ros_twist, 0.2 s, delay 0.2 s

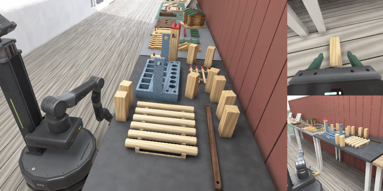R 367 439 98, 70 -10 -71, -15 -99 0, 80. Base. Camera 771 -959 1454, -11 82 -56, 99 14 1

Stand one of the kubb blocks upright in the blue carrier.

twist: {linear: {x: 0.000, y: 0.001, z: -0.030}, angular: {x: 0.00, y: 0.00, z: 0.00}}
gripper: {position: 0.080}
cmd_vel: {linear: {x: 0.000, y: 0.000}, angular: {z: 0.00}}
